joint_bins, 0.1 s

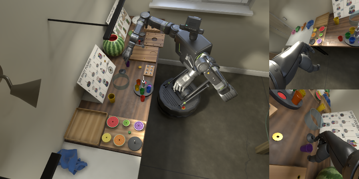R joints 109 63 -95 111 75 -56 9, 546 -257 79, 15 -18 -97, 78 63 0, 42, tips 15 8 125, 15 86 126, 6 43 74, -10 41 66, -21 39 59. L joints 127 70 -67 107 90 -103 36, 435 350 319, 0 0 -100, -100 0 0, 33, tips 15 -13 125, 15 -80 126, 6 -43 74, -10 -41 66, -22 -39 59. Torso joints 174. Base. Camera 982 817 1314, -23 -50 -83, -89 46 -3

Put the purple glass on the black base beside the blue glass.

128 128 128 128 128 128 128 111 128 128 128 128 128 128 128 128 128 128 128 128 128 128 128 128 128 128 128 128 128 128 89 128 128 128 128 128 128 128 128 128 128 128 128 128 128 128 128 128 128 128
